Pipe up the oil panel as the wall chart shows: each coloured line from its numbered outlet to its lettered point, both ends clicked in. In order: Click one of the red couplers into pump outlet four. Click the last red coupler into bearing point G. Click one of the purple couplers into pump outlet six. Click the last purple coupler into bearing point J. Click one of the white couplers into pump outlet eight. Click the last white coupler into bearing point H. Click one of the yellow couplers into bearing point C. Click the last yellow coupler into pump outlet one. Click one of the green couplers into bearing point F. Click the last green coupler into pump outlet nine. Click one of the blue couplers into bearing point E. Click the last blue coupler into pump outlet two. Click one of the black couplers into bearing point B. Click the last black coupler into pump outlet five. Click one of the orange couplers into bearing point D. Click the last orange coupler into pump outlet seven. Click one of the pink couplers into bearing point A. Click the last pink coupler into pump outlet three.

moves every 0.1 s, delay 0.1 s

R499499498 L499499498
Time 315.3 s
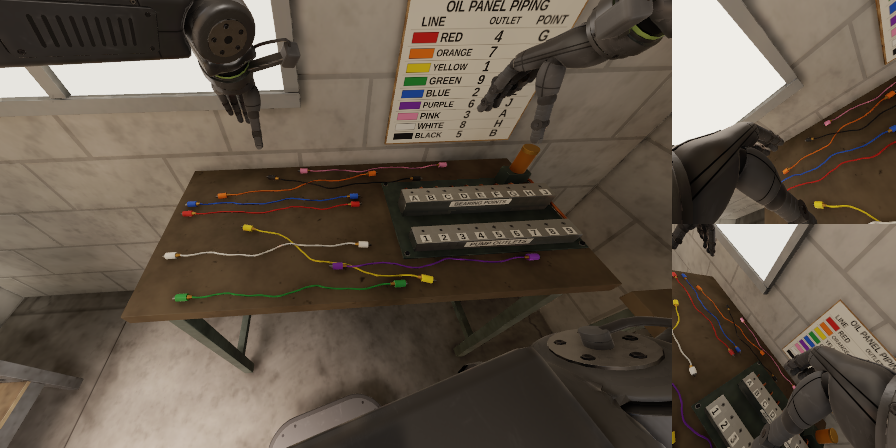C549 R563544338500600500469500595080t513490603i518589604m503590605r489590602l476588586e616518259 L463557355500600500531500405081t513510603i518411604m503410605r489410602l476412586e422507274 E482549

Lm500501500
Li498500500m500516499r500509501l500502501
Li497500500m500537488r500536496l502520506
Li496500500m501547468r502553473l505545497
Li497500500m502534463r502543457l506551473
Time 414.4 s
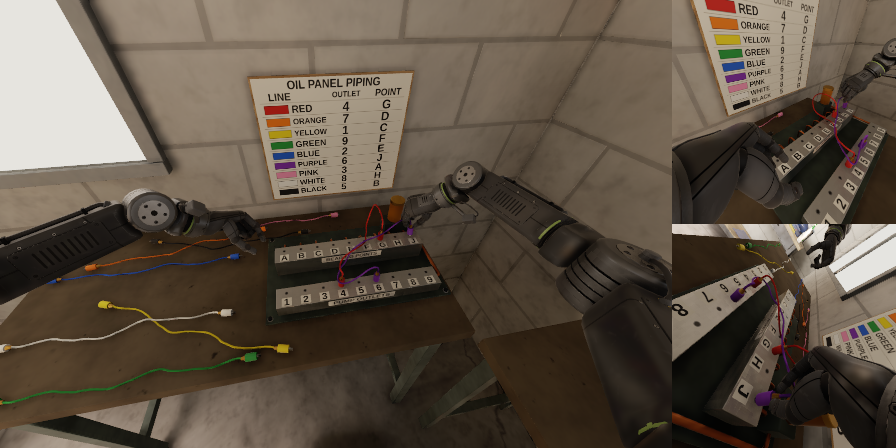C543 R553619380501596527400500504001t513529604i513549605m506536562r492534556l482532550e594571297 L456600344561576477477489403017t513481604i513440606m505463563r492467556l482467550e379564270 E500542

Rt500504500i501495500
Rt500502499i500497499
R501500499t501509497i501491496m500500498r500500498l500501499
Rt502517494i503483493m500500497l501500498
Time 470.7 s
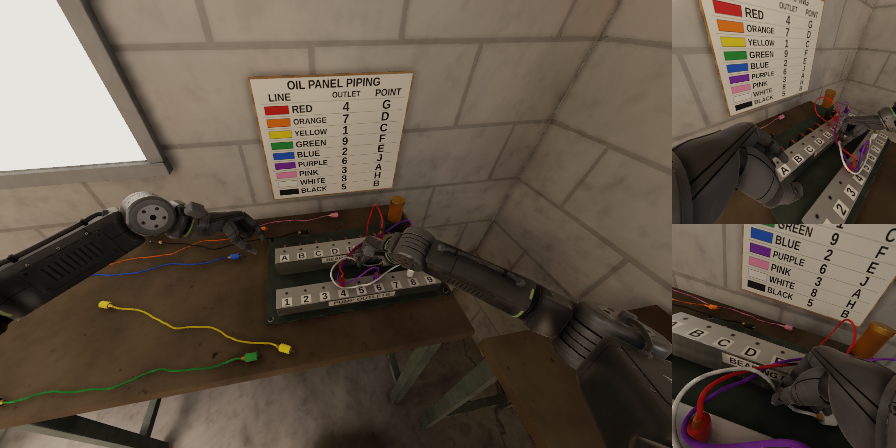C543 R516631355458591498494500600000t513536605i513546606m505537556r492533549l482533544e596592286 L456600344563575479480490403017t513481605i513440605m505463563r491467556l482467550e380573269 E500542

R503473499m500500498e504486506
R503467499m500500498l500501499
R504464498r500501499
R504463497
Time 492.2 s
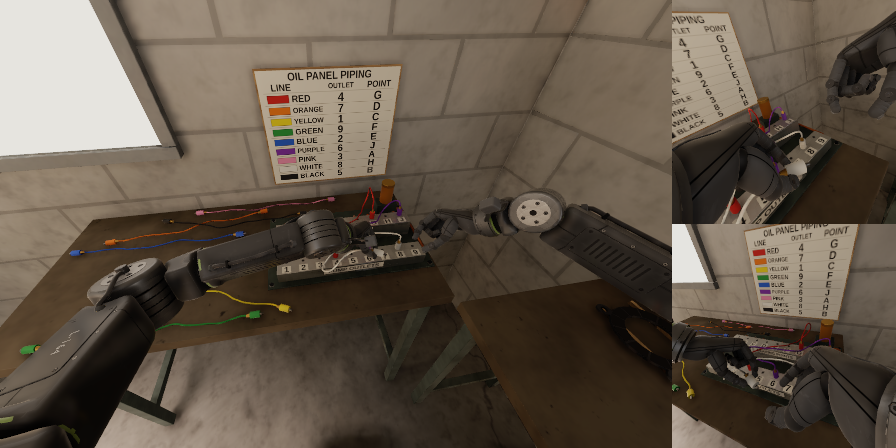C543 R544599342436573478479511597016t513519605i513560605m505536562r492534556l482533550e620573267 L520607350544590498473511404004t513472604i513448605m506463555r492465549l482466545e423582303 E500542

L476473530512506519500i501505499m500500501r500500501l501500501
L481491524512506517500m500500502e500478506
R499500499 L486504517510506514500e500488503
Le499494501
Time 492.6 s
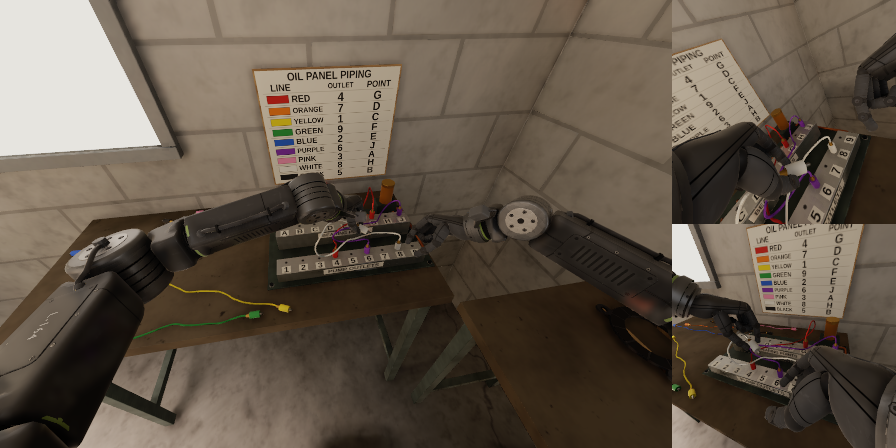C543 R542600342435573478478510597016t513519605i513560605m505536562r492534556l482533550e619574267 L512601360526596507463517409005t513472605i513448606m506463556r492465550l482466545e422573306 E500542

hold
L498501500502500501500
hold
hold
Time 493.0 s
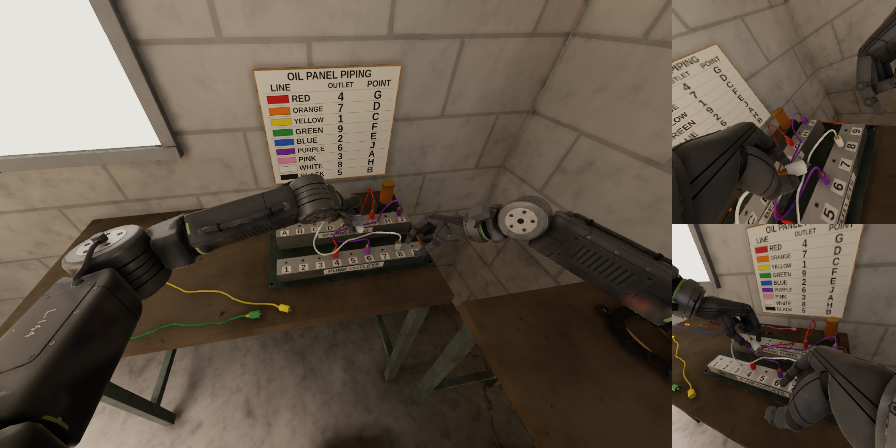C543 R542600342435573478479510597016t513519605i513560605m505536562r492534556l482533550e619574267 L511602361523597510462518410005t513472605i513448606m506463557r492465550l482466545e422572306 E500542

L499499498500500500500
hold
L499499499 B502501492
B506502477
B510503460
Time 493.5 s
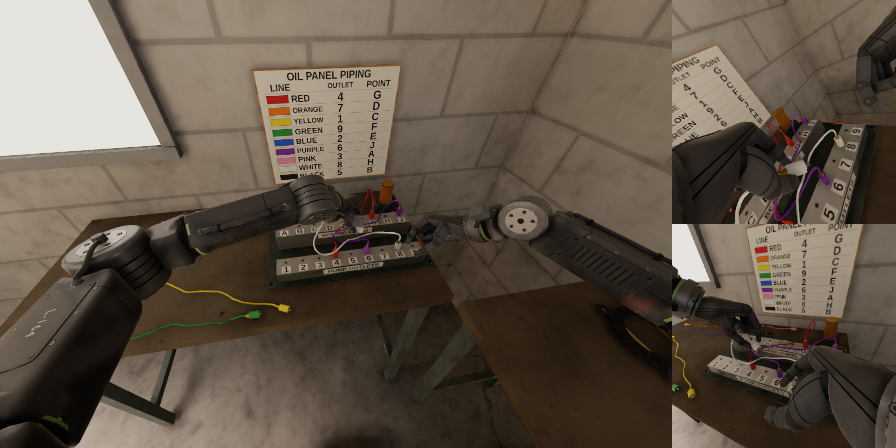C542 R543600342435573478479510597016t513519605i513560605m505536562r492534556l482533550e620574267 L511602361523597510462519410005t513472605i513448606m506463557r492465550l482466545e423572308 E500542

B513504446
B516505437
B517505433
B517505435
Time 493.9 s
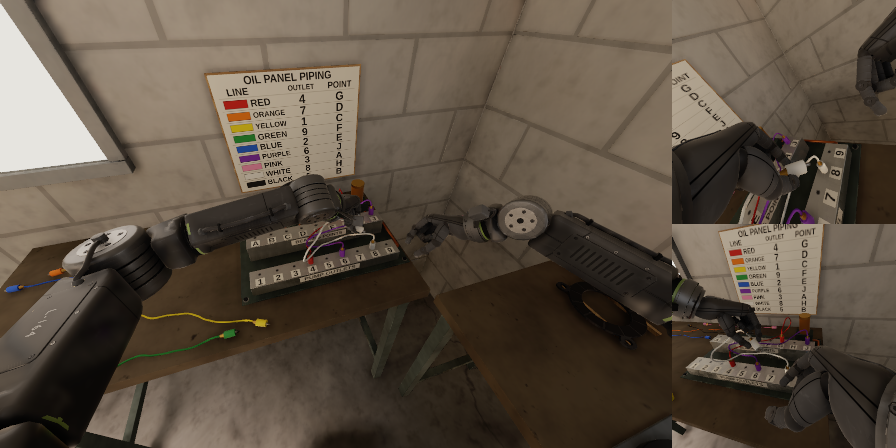C543 R542600342435573478479510597016t513519605i513560605m505536562r492534556l482533550e620574265 L511602361523597510462518410005t513472605i513448606m506463557r492465550l482466545e424572309 E500542

B515504441
B512504452
L499499498 B508503467
B504501484
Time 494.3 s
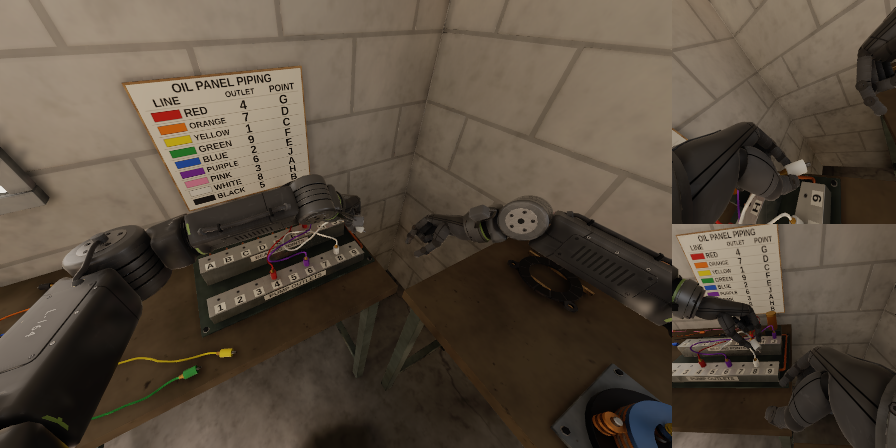C543 R542601342435573478479510597016t513519605i513560605m505536562r492534556l482533550e619574266 L511603361523597510462518410005t513472605i513448606m506463557r492465550l482466545e423572306 E500542

hold
hold
hold
hold
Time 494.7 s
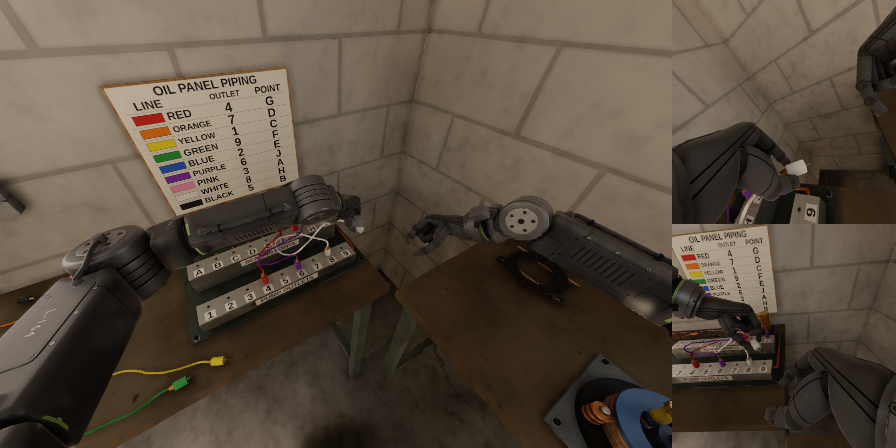C542 R542600342435573478479510597016t513519605i513560605m505536562r492534556l482533550e619574267 L511602361523597510462519410005t513472605i513448606m506463557r492465550l482466545e422572306 E500542

L495497504503501507500
L490494510507503514500
L483491518510505519500
L477489524512506520500
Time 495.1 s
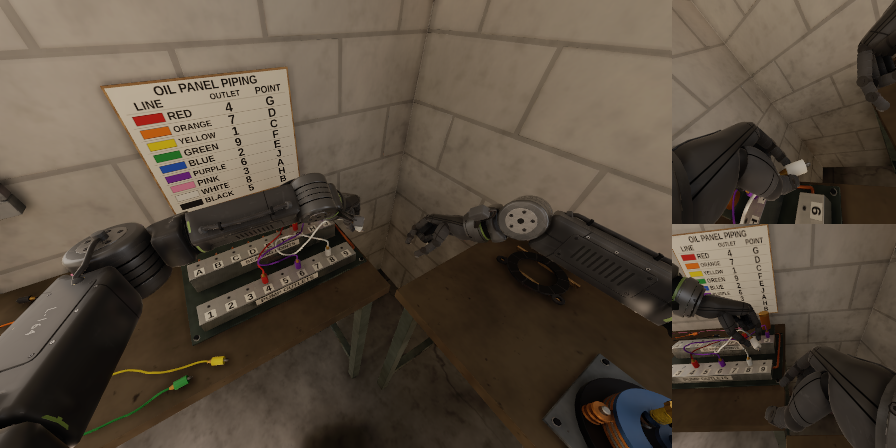C543 R542600342435573478478510597016t513519605i513560605m505536562r492534556l482533550e619574267 L509602363514598514458519411005t513472605i513448606m506463557r492465550l482466545e423569307 E500542

L471487529513507519500
L467488532514507519500
L465492532513505520500
L466497531512503521500t500494498i501507498
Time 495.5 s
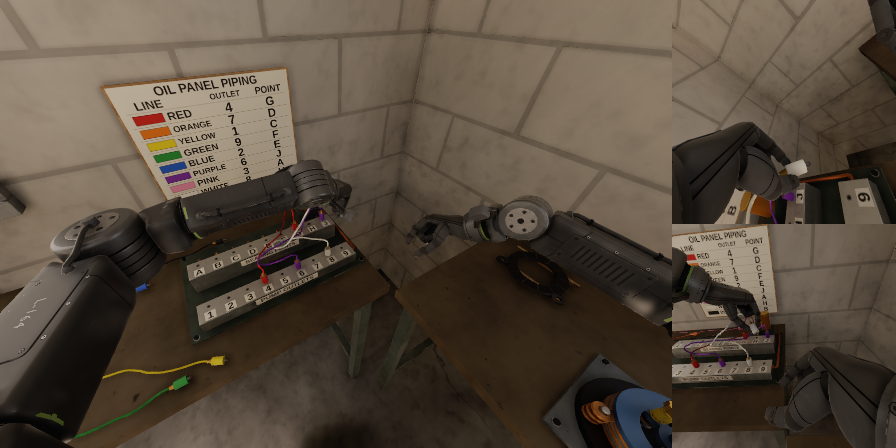C543 R542600342435573478479510597016t513519605i513560605m505536562r492534556l482533550e619574267 L499598374494596528447521418005t513472605i513448606m506463557r492465550l482466545e422564307 E500542

L467504528510500522500t500493498i501508498e504491502
L469509526509499523500t500492498m500500499r500500499l500500499e508493503
L472516522508497523500i501509497m500500498e512497504
L476521519507497523500t500491497i501510496r499499498e516500505
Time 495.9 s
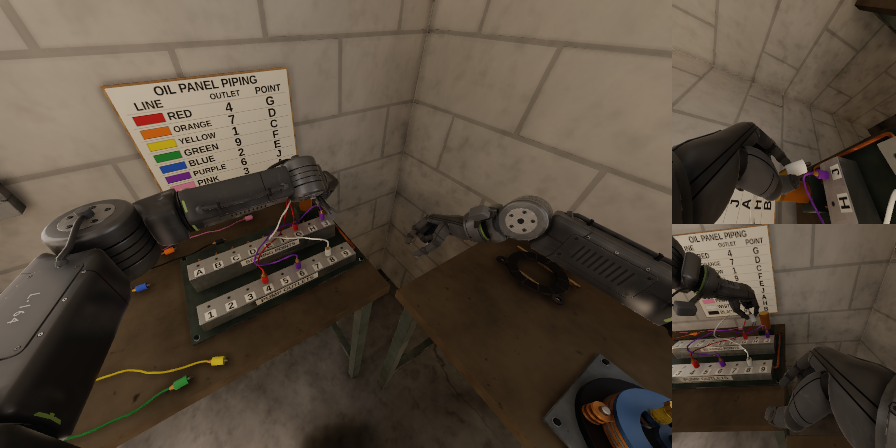C543 R542601342435573478479510597016t513519605i513560605m505536562r492534556l482533550e619574267 L488600384470587539442516420004t513472605i513448606m506463556r492465550l482466545e424561308 E500542

L480529515507498523500m500500498l500499499
L484535511507499522500t500490497i502509497r500499498
L489536507507500519500m500499498l500499499
L493532503507501515500
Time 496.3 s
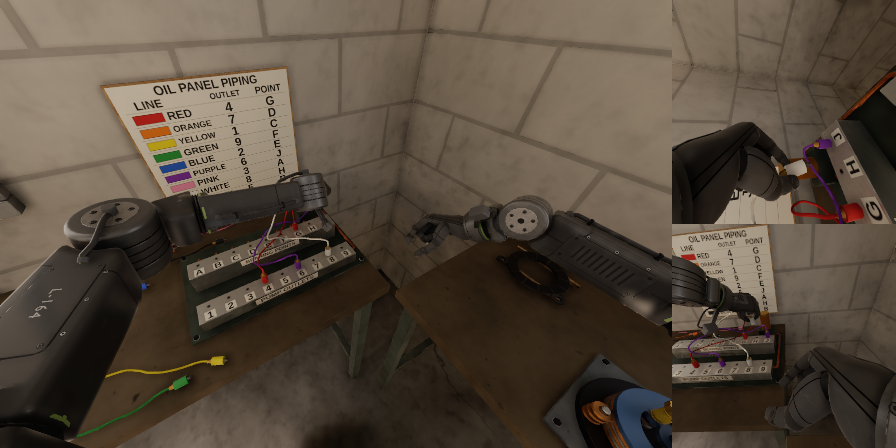C543 R542600342435573478479510597016t513519605i513560605m505536562r492534556l482533550e619574267 L481609389448573544441506420004t513472604i513449605m506463554r491464548l482465544e429564309 E500542

L496526501505501510500t500492498i500508498
L498519499504501507500t500495499i500505499m500501501r500500501
L499511499m500501502r500501502l500501501
L499505498m500501503l500501502
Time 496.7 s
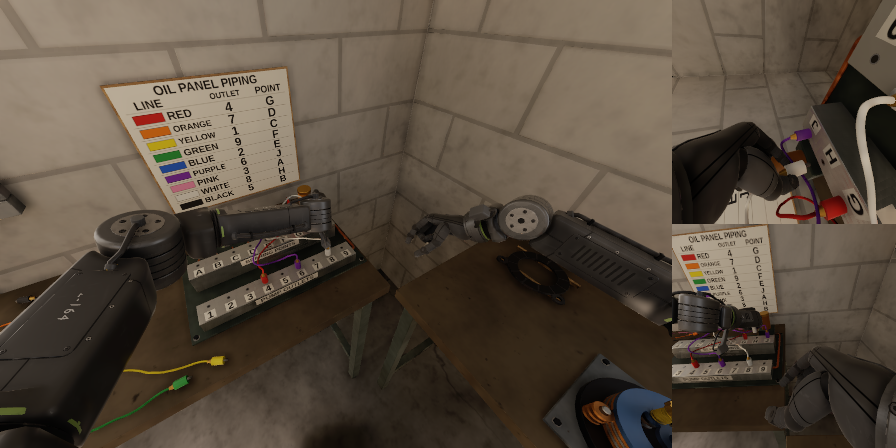C543 R542600342435573478479510597016t513519605i513560605m505536562r492534556l482533550e619574267 L479617390440564549439504421005t512472605i513448606m506463553r492464548l482465543e432568309 E500542

Lr500501502
hold
hold
L499499499
hold
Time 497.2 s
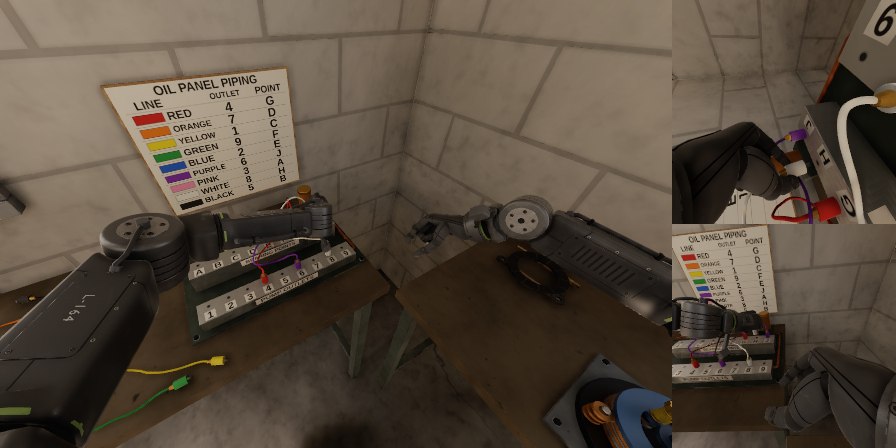C543 R542600342435573478479510597016t513519605i513560605m505536562r492534556l482533550e619574267 L479618390440563549439503421005t512472605i513448606m506463556r492465550l482466545e432569309 E500542

hold
L498503500
L498507501
L497509502
L498508501
L498505500
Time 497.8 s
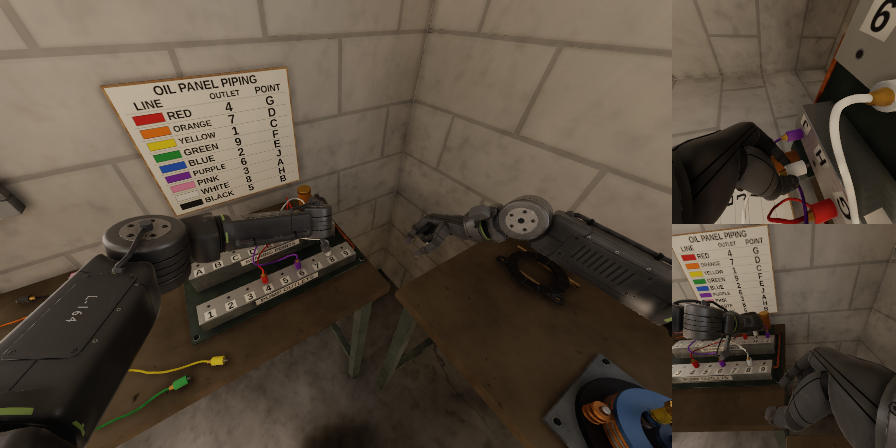C543 R542600342435573478479510597016t513519605i513560605m505536562r492534556l482533550e619574267 L479620391440563549439503421005t512472605i513448606m506463556r492465550l482466545e433570309 E500542

L498503499499500500500
L498501499496500495500
L498500500492501490500t502494498i501507498
L498499500489501485500t502493498
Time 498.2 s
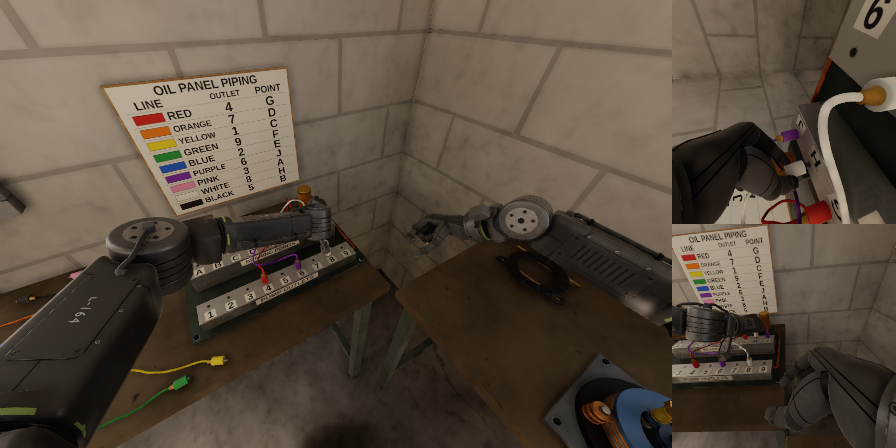C542 R542600342435573478479510597016t513519605i513560605m505536562r492534556l482533550e619574267 L479621391441566547439503421004t512472605i513448606m506463556r492465550l482466545e432570309 E500542

L498498500488501484500t502492498i501509498r500500499
L497498500487501483500t502491497i501510497m500499499l501500499e491494499
L497498500487501483500t503490497i502511496m500499498r500499498
L497498500487500483500t503489497i502512496l500499498
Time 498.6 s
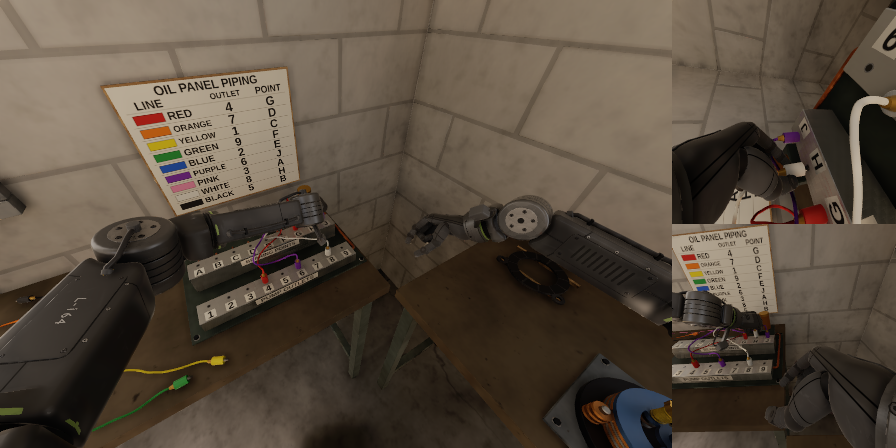C543 R542600342435573478479510597016t513519605i513560605m505536562r492534556l482533550e619574267 L479622391455581538439503421004t512472604i513448606m506463555r492465549l482466545e428569308 E500542

L497499500487500483500t503488496i502513496m500500498r500499498
L497499500487501483500t502490497i502511497
L497499500488501483500t501491497i502510497
L498498500492500488500t501490497i502512496
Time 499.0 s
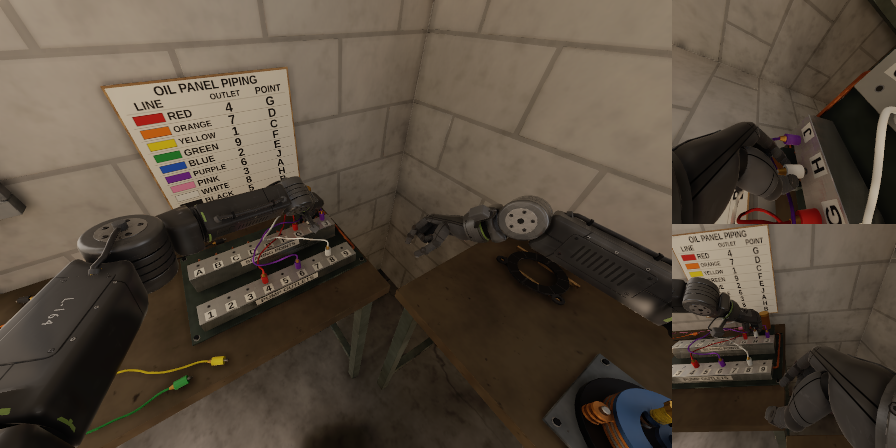C543 R542600342435573478479510597016t513519605i513560605m505536562r492534556l482533550e619574267 L479622391472593525439503421004t512472604i513448606m506462553r492464547l482465543e426569308 E500542

Lt502488497i502513496
Lt502488496
Lt502491498i502510497
Lt502490497i502511496
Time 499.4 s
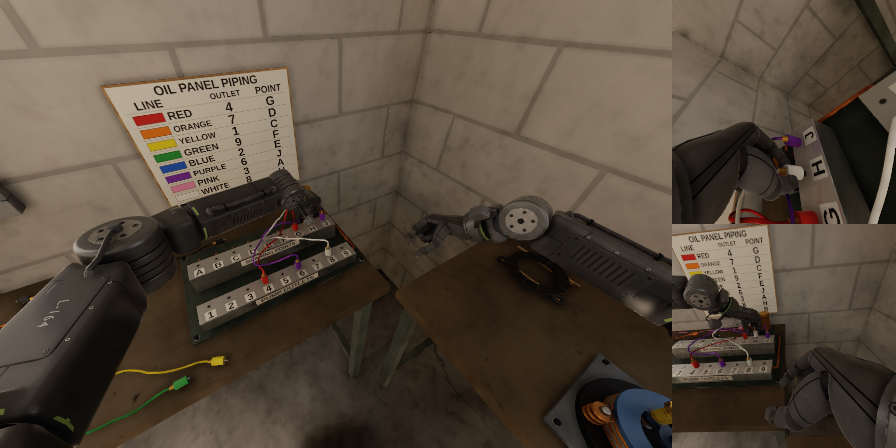C543 R543600342435573478479510597016t513519605i513560605m505536562r492534556l482533550e619574267 L479622391480596520439503421004t512472604i513448606m506462553r492464547l482465543e426569307 E500542

Lt502493498i501508498
L499500499t502494498i501507498m500500501r499500501l501501501
Lm500500502r500501502
Lr500501502l500501502
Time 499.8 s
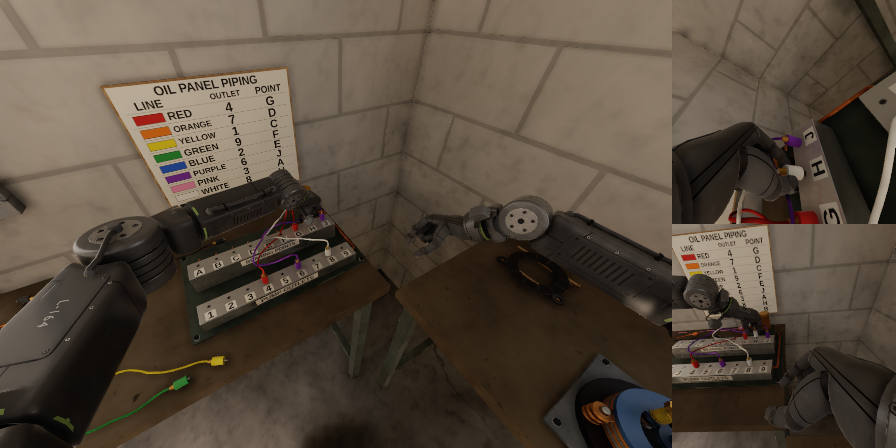C543 R543600342435573478479510597016t513519605i513560605m505536562r492534556l482533550e619574267 L479622391480596520439503421005t512472604i513448606m506462553r492464547l482465543e426569307 E500542

hold
Lt501491498i501509497
Lt501490498i501510497r500500499l500499499
L500500498499501500500t502484495i502516494
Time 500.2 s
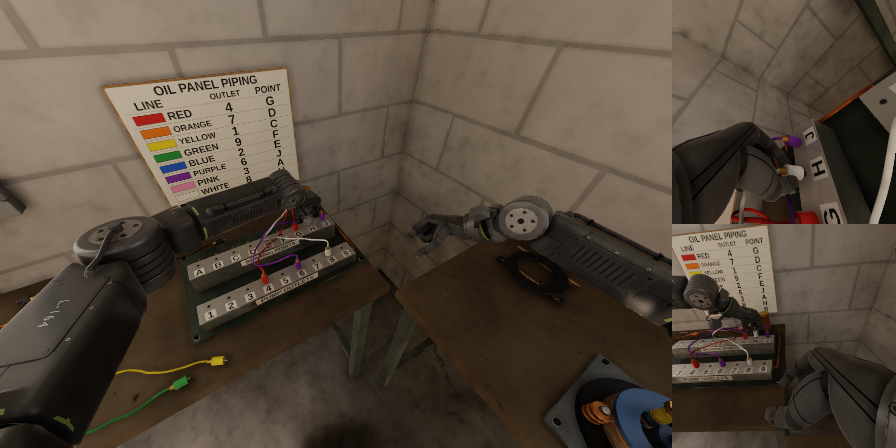C543 R542600342435573478479510597016t513519605i513560605m505536562r492534556l482533550e619574267 L479622391480596520439503421004t512472604i513449606m506462555r492465549l482466545e426569307 E500542

Lt503476491i504523490
L500501498499500500500t504473488i505527487m500500499r500499499
L500502498l501500499
L499504498m500500498
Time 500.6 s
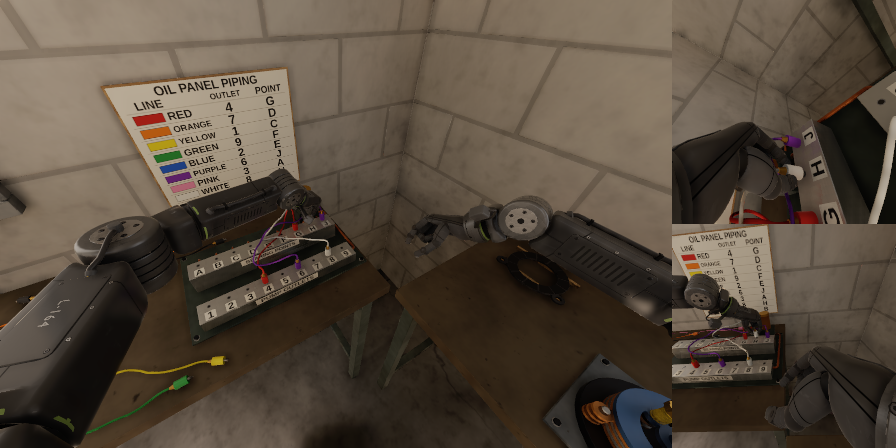C543 R542600342435573478479510597016t513519605i513560605m505536562r492534556l482533550e619574267 L479622391480596519439502421003t510471604i514449606m506462554r492464548l482465544e426569307 E500542

L499506498l500500499
L498507497
L497508497
L497509497
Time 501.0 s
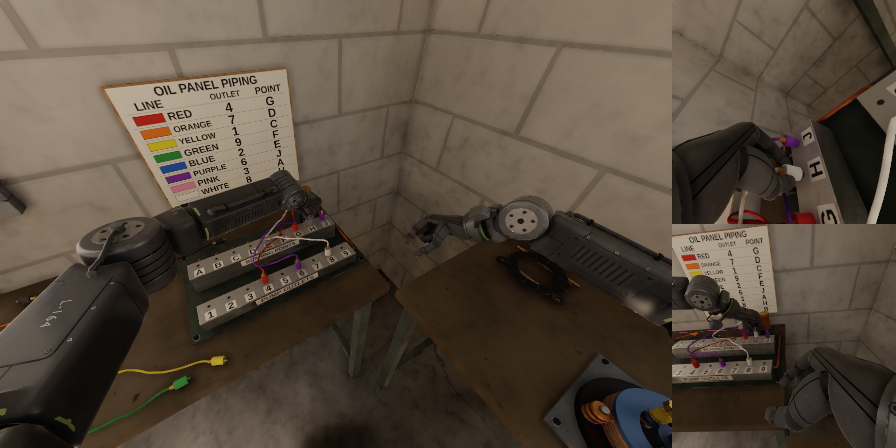C542 R542600342435573478479510597016t513519605i513560605m505536562r492534556l482533550e619574267 L479622391480596519439503421002t509470604i514449606m506462553r492464547l482465543e426570308 E500542

L497508497
hold
hold
hold
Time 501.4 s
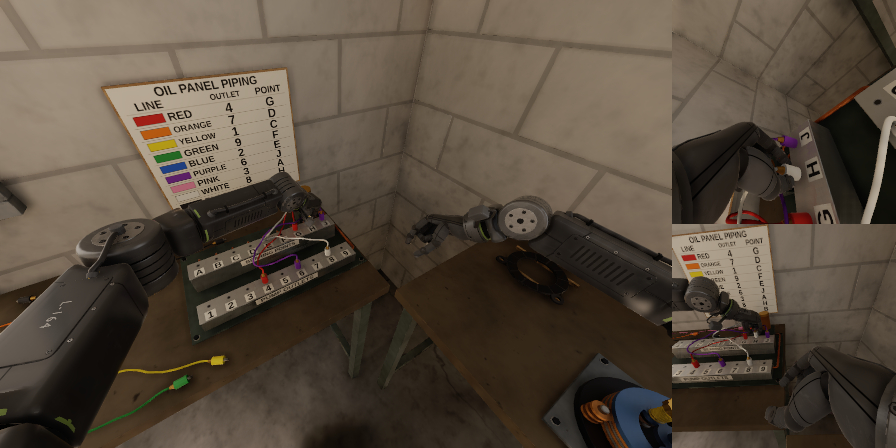C542 R542600342435573478479510597016t513519605i513560605m505536562r492534556l482533550e619574268 L479623391480596519439503421002t508470604i514448606m506463553r492464547l482465543e426570308 E500542

hold
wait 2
L495508498t509469484i506533482
L494510497t509468483i506534481
L494512496i506534480
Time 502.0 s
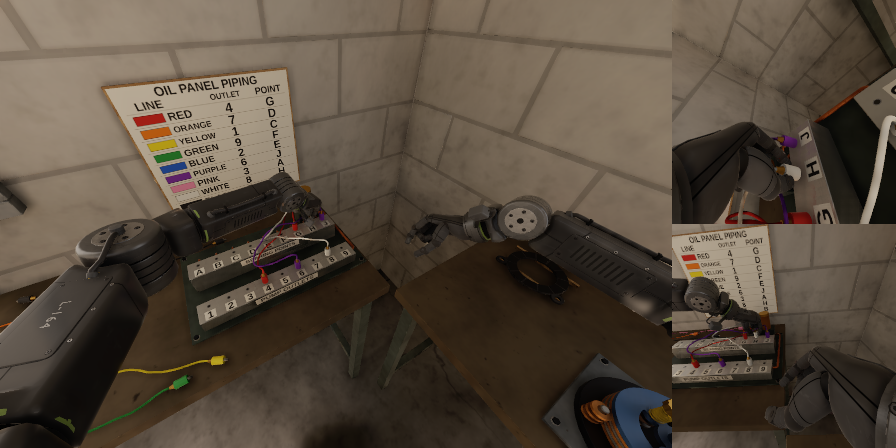C542 R542600342435573478479510597016t513519605i513560605m505536562r492534556l482533550e619574268 L479623391480596520439503421001t507469603i513448606m506463553r492464547l481465543e425570308 E500542

L493514496i507535480
hold
L493513497
hold
